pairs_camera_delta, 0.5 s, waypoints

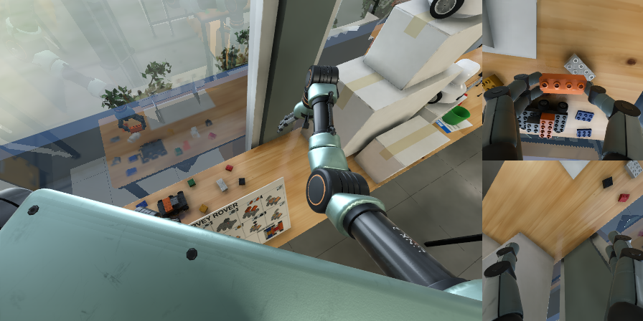R 222 -110 742, 0 49 87, -97 -21 12, 126, tips 0 -75 146, 12 74 147, -12 74 147. L -294 300 804, 0 49 87, -84 47 -26, 57, tips 0 37 145, 12 -37 146, -12 -37 147. Base. Camera 928, 0 -49 -87

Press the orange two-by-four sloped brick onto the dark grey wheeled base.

R: position x=+0 y=+0 z=+0 rotation rx=+0.0 ry=+0.0 rz=+0.0 | L: position x=+6 y=-76 z=+36 rotation rx=+0.3 ry=+23.9 rz=+42.3 grip=-15 thumb thumb_x=+0 thumb_y=-31 thumb_z=-9 index index_x=+0 index_y=+25 index_z=-6 middle middle_x=+0 middle_y=+25 middle_z=-6 | base forward=+0 left=+0 turn_left=+0.0
